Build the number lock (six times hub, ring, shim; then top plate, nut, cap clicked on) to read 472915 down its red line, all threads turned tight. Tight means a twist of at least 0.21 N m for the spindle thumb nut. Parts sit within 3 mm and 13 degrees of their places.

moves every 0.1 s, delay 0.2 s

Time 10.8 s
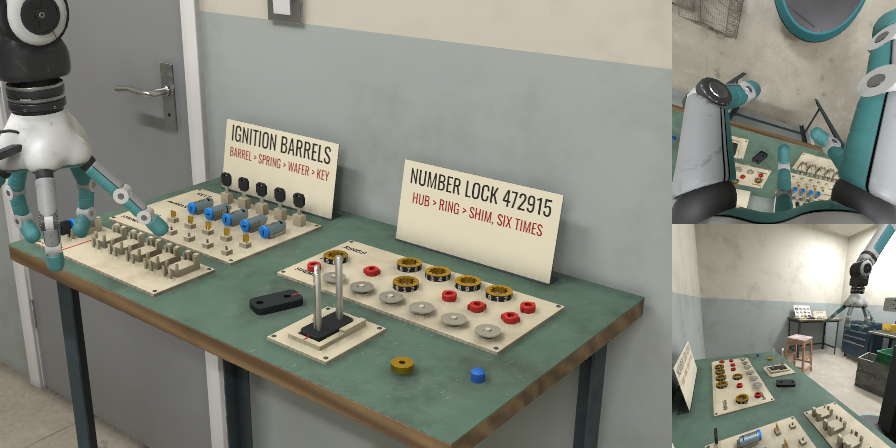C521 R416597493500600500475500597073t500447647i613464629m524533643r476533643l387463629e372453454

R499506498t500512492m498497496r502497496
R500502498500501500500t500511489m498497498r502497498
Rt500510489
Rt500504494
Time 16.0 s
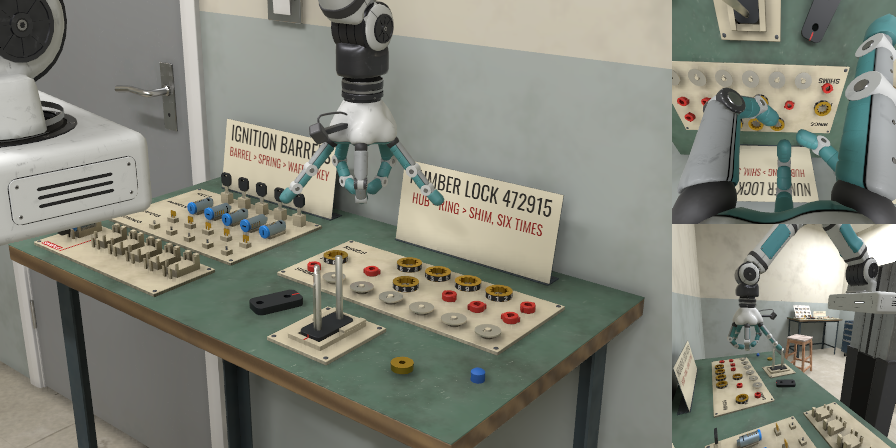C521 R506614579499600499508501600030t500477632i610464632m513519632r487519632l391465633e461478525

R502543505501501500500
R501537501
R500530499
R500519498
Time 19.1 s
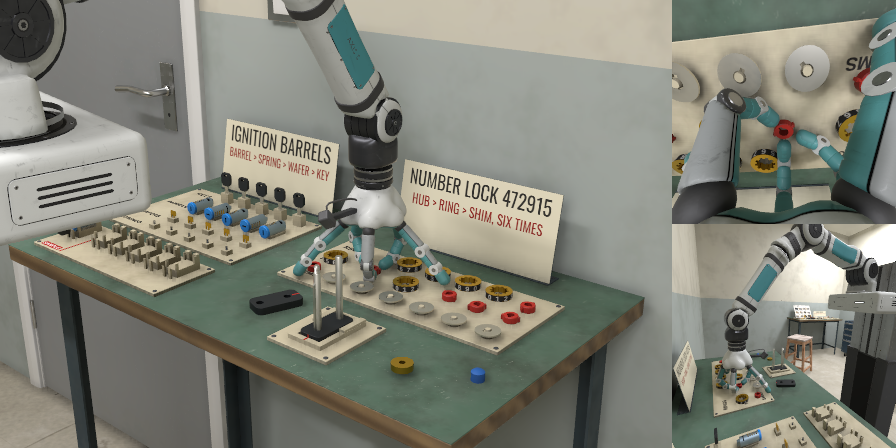C521 R510648588500600500519500598029t500478632i612464629m513518632r487518632l386463628e468507536

Rt500501498i499500502m499499498r501499498l503501502
R499502497i496501504l505502505
R500498497t500504498i495502505m498497498r502497498l506502505
R500494498i494502505m498497499r502498499l506502505
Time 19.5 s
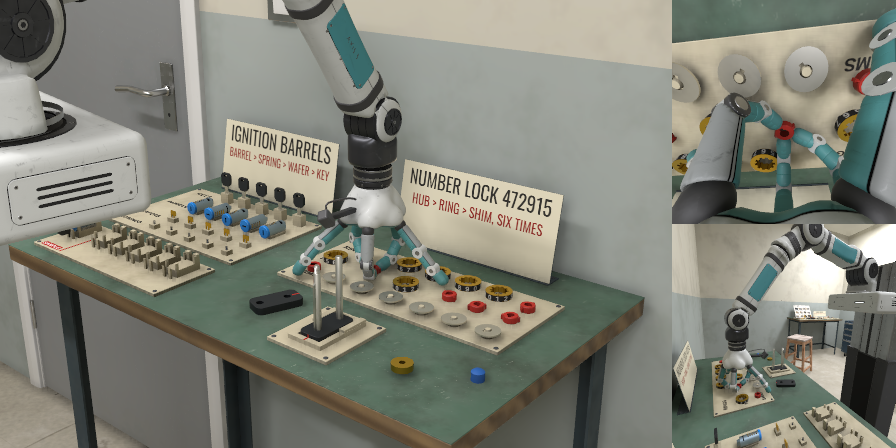C521 R509648588500600500519500598019t500483632i613463629m511515632r490514632l390464632e468507536

R499491499t500503499i494502505
R499489499i494502505l506501504
R500487498i494502505
R500483498i494502504l503501502
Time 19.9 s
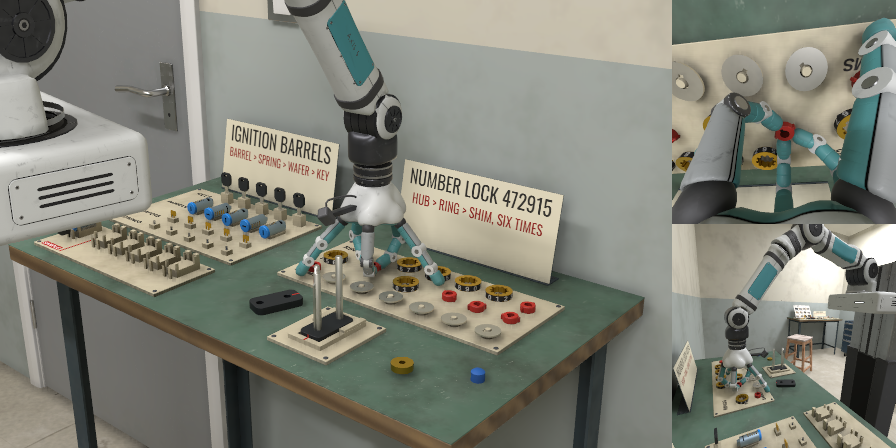C521 R509646588500600500519500598018t500484632i607465634m511515632r490514632l395466636e468506536

R499472497i494502504l504501502
R498461493500501500500l504502503
R496455487500503500500i496501503r502498499
R492456479500505500500i496501502l504501502
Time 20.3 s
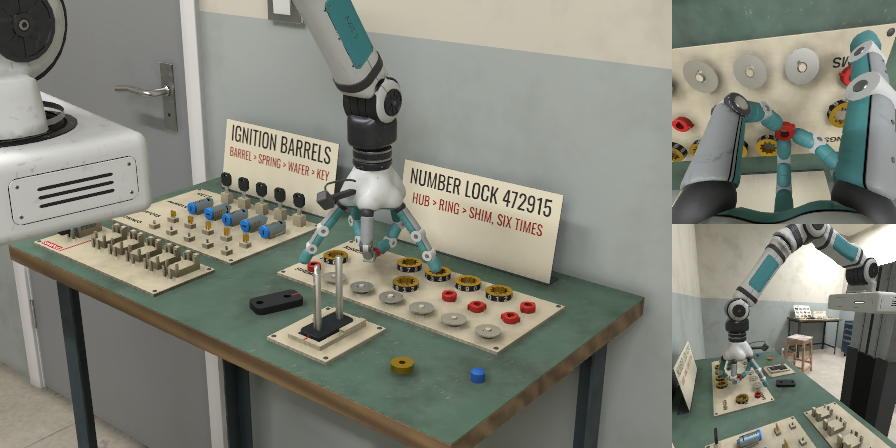C521 R509639587500600500519500598018t500483632i599468640m511515632r490514632l400467639e467499534

R489462470500507500500i498501501l501500501
R487471462500509501500
R484482456500511501500i499500500l501500500
R483491453499512500500i498500501l498500499
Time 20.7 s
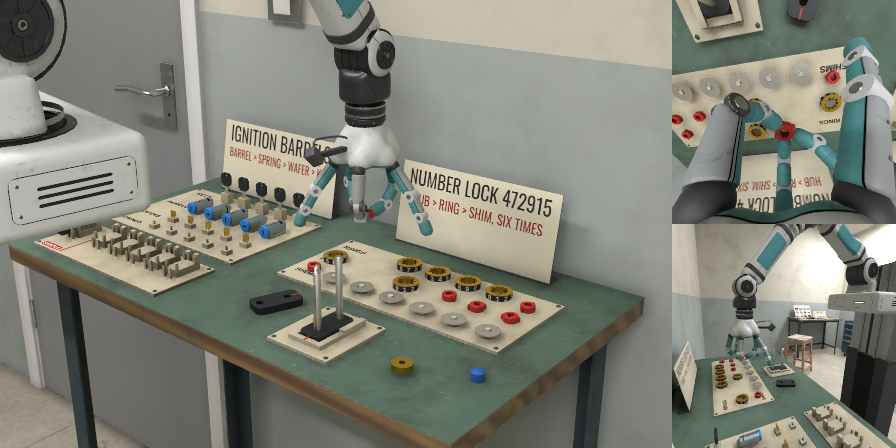C521 R506620579501600501526499597018t500483632i595469643m511515632r490514632l404469642e462481526

R482496452499512500500
R483498452500512500500l500500499
R483499453500511500500l498499498
R484499456500511501500
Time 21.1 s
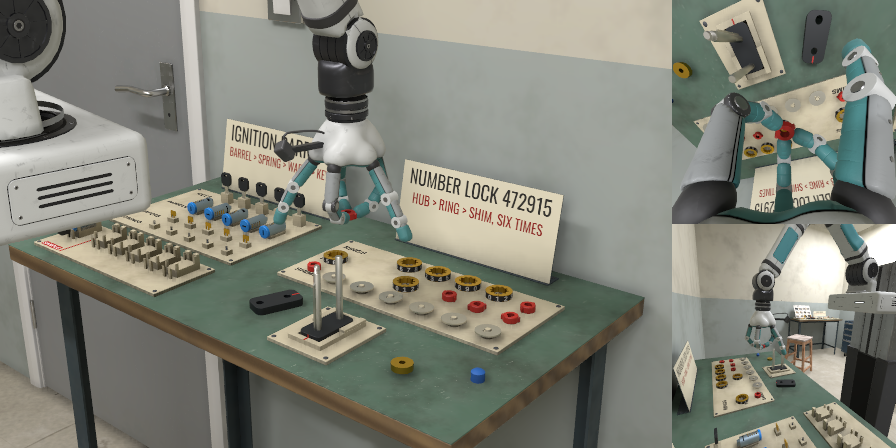C521 R498615557501600500544499590018t500483632i594469643m511515632r490514632l401468641e458467514

R486499462499509501500l502501501
R489499470499507500500
R493499480500505500500
R496499487500503500500
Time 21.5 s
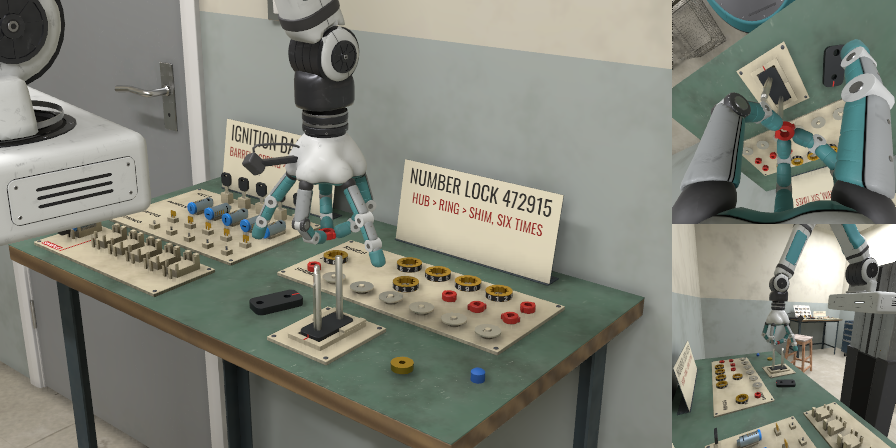C521 R491615539500600500557500582018t500483632i593469643m511515632r490514632l402468641e457461507

R498499494
hold
hold
R500500498
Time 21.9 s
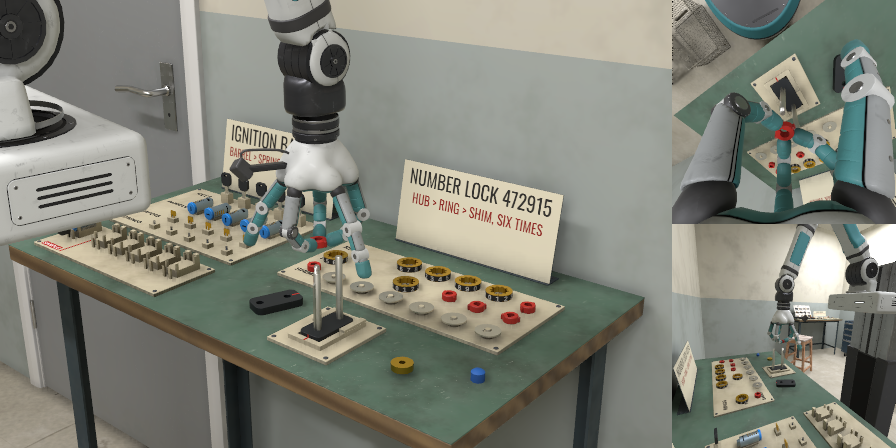C521 R490615535500600500560500580018t500483632i593469643m511515632r490514632l405470642e456461505

hold
hold
hold
R499504497500503500500
R498509496500505500500
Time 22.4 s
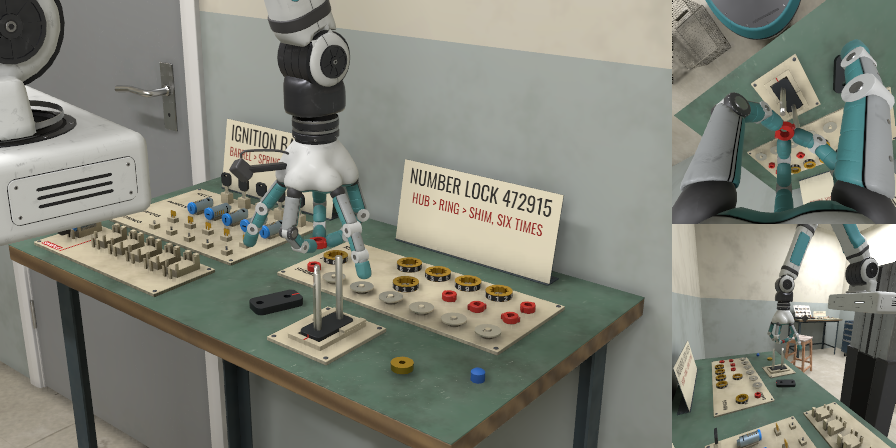C521 R490615535500600500560500580018t500483632i593469643m511515632r490514632l405470642e456461505

R498513496500504500500
R498515497500502500500
R499514498
R500512498
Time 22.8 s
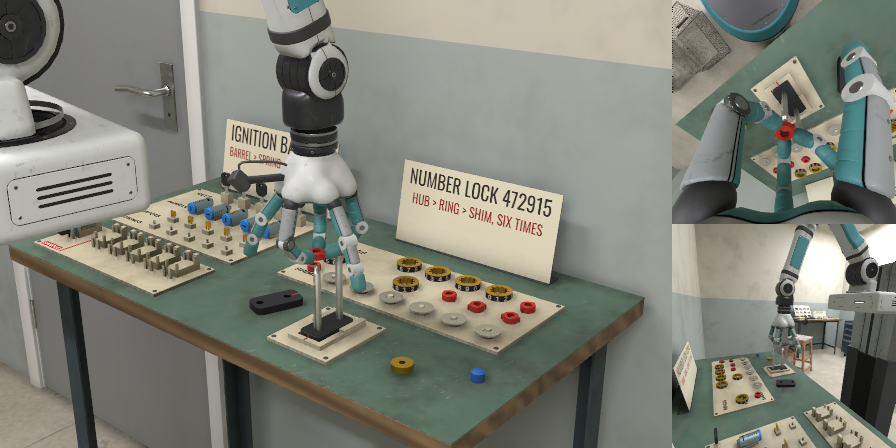C521 R489620534500600500564500576018t500483632i593469643m511515632r490514632l405470642e458463507

R500511499
R499512499
R500513499
R500516498
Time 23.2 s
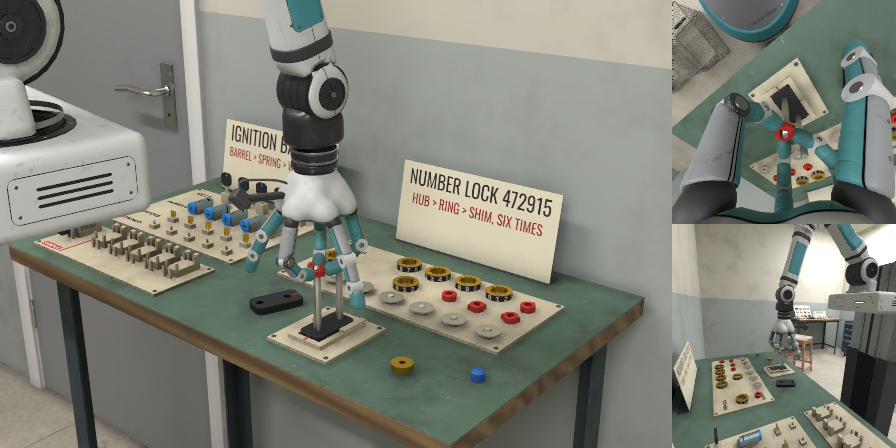C521 R489625534500600500565500576018t500483632i593469643m511514632r490514632l405470642e462467510

R500522498
R500527499
R499527499
R499523499
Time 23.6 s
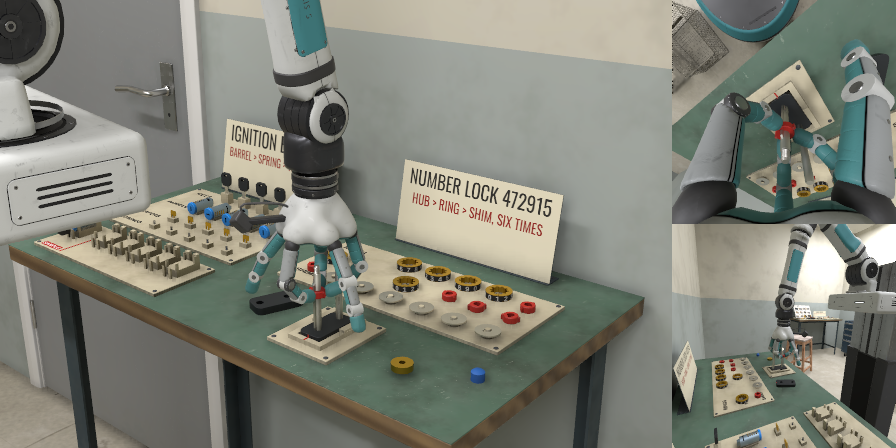C521 R489634534500600500565500576018t500483632i593469643m511514632r490514632l405470642e466473514

R500515498
R500508498
R500504499
hold
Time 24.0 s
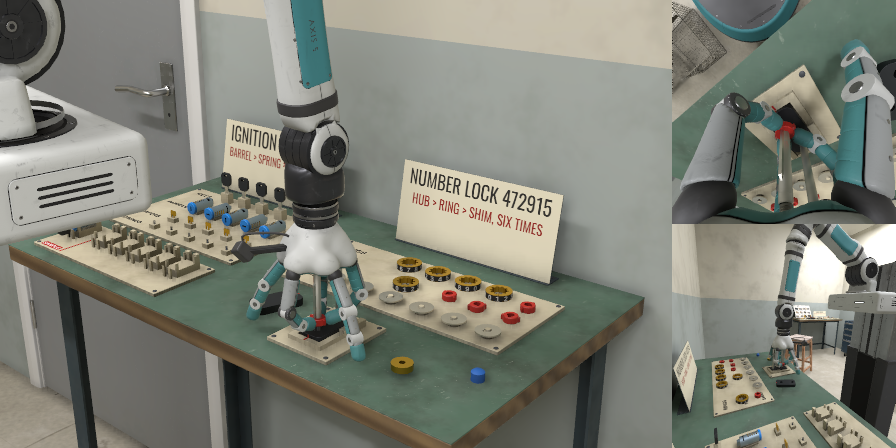C521 R489644534500600500565500576018t500483632i593469643m511515632r490514632l405470642e471482518

hold
R500499499t500502499r501498499l501500500
Rt500501500m499499500r500499500
Rt500499500m500501500r500501500l499500500
R499498499r500501500l499500500
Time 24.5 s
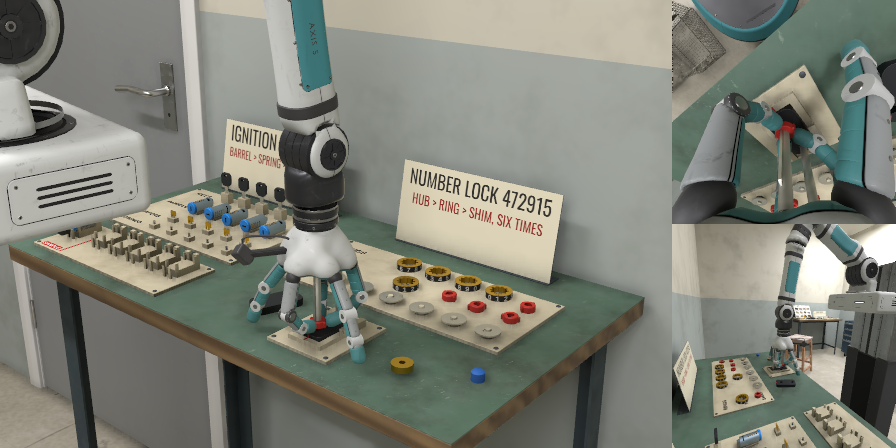C521 R489644534500600500565500576018t500483632i593469643m511514632r490514632l406470643e471482518

Rt500499499m501501499
R500496498t500499500r499501500
R500491498t500497500m502503500r498503500
R500485499t500496500m503503500r497504499
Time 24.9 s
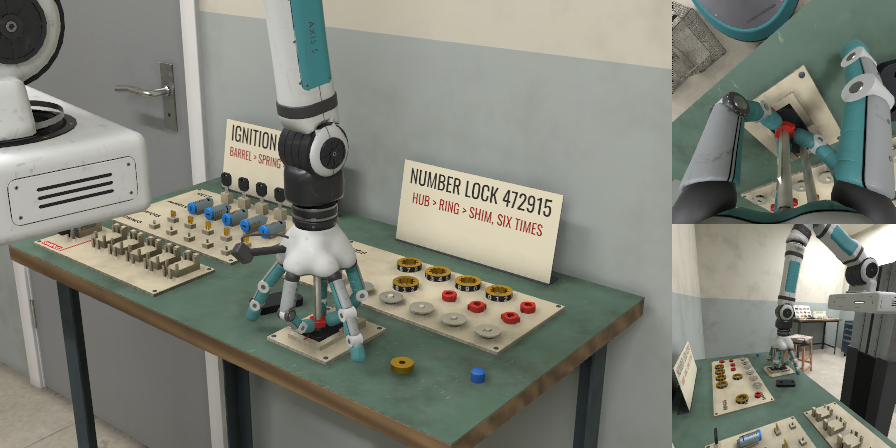C521 R489643534500600500565500576021t500482632i593469643m511516632r489515633l405470643e471481518

R500473499t500496500i501500499m502503500l499500499
R500462499i510497494r498502500l491497494
R500458499i513496492l488496491
R499460499500501500500t500498500i513496491m501501500r499501500l488495491
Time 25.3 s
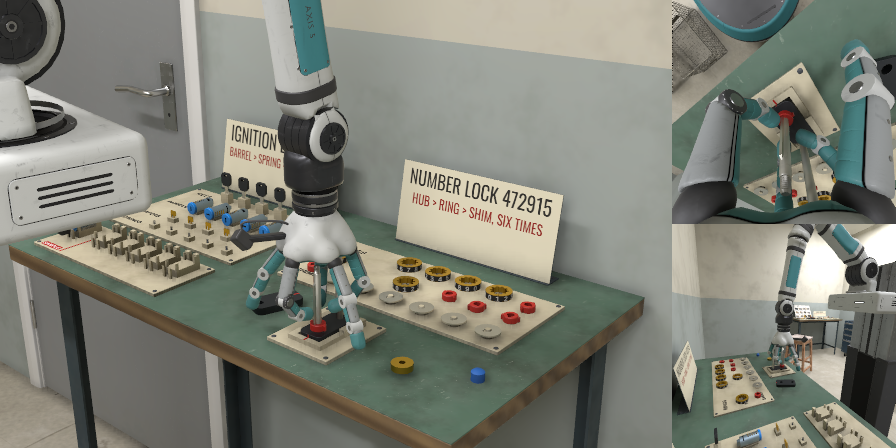C521 R489634534500600500565500576029t500478632i594469643m514519632r487518632l405470642e466472513

R500465502500502500500t500494500i510497492m503504500r497504500l490496492
R501472508500504501500t500491500i505499496m505506500r495507500
R501484518500509501500i508498493l495499496
R502493529500514500500
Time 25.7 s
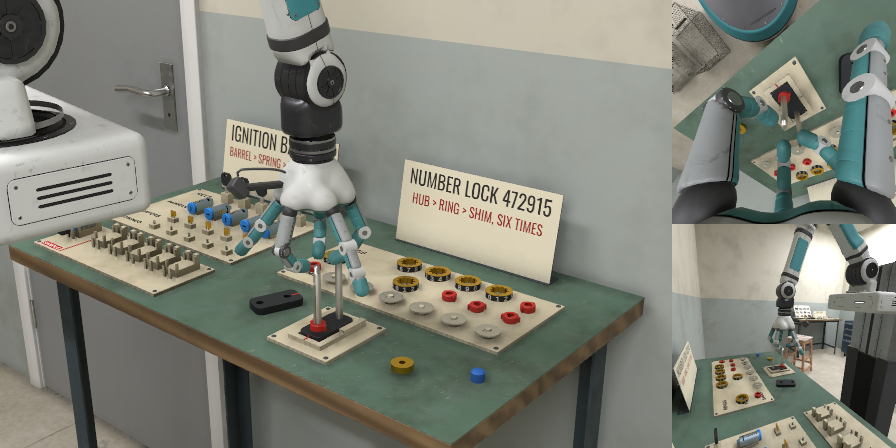C521 R489618535501600500566500575035t500474632i606465635m515521632r485520632l391464632e457462507

R502498541500519500500i504499496
R503499550500524500500i501499499
R503499555501526500500
R503499556501527500500
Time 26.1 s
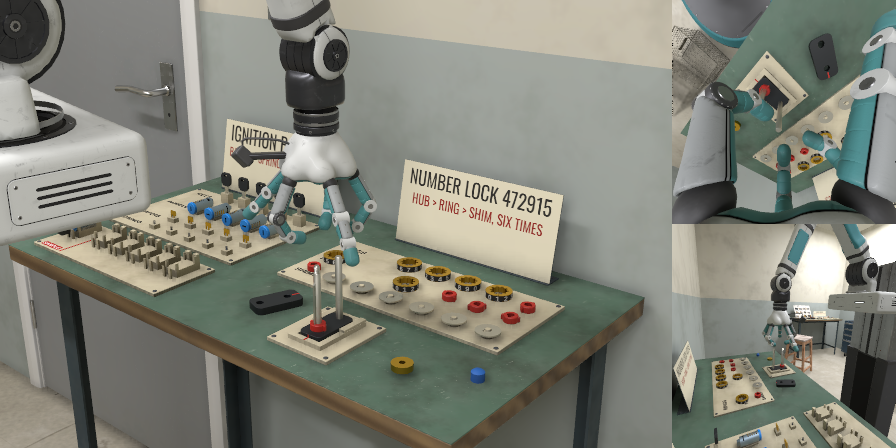C521 R490615547500600500580500561047t500468632i613464629m519525632r481525632l388464630e455463511

R503499556501528500500
R504500557501528500500
R504504557501527500500
R503510554501526500500
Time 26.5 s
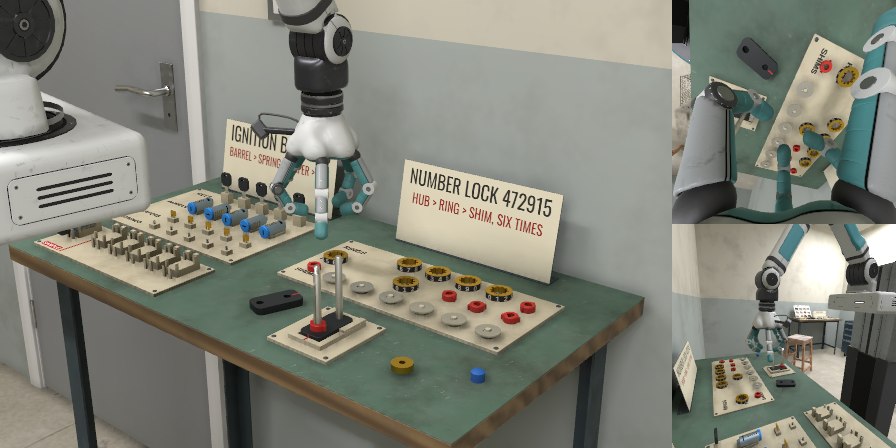C521 R492615575500600500598500519047t500468632i613463629m519525632r481526632l388464630e454474525

R503521545501522500500
R502531535501517500500
R501538524501512500500
R501540515501508499500
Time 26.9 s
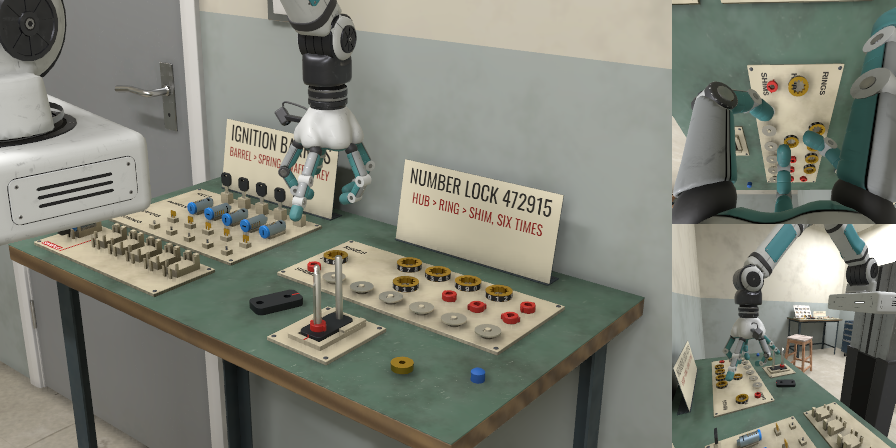C521 R493622598500600499598500483047t500468632i613463629m519525632r481526632l388464630e456490537

R501536507501504499500
R500528502501502500500
R500519499
R500511499
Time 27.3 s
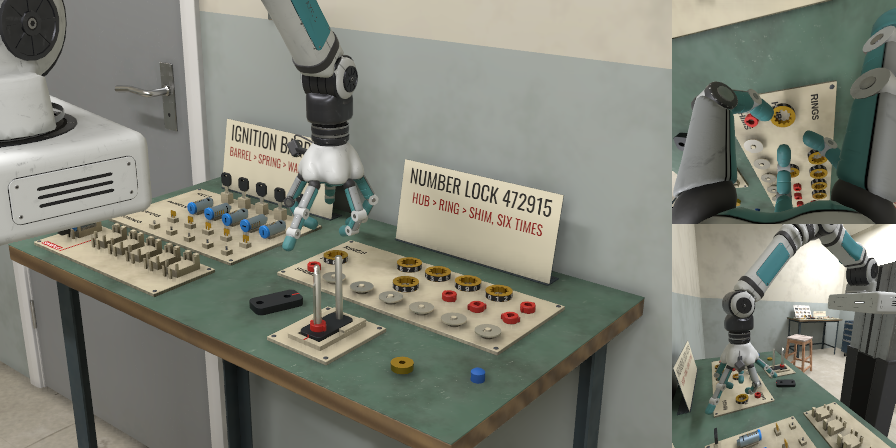C521 R493639604500600499596500472047t500468632i613463629m519525632r481526632l388464630e458504543

R500504498
hold
hold
R500499499
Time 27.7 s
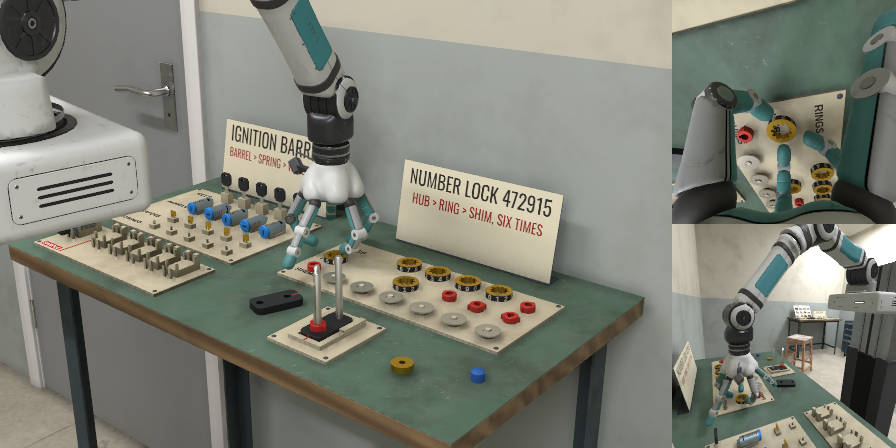C521 R493643604500600500596500472047t500468632i613463629m519525632r481526632l388464630e458507543

hold
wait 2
R501500494
R503502491500501500500
R503506491
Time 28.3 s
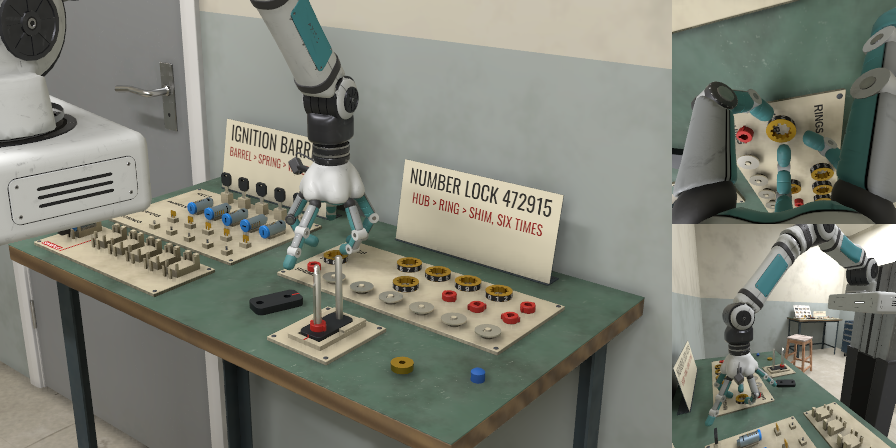C521 R494644604500600500596500472047t500468632i613463629m519525632r481526632l388464630e458507543

R502510493
R501510496
R501507498
R500503498
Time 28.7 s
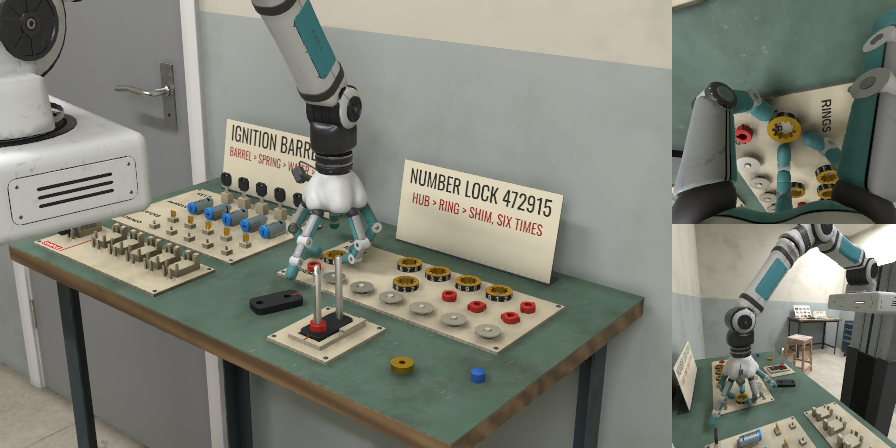C521 R495648601500600500596500471047t500468632i613463629m519525632r481526632l388464630e460509543

Rt500500501m500501501r500500501
Rt500501501m499500501r501499501
Rt500504501m497497501r503496501
Rt500508501m495494501r505494501
Rt500510500m494492500r506492500
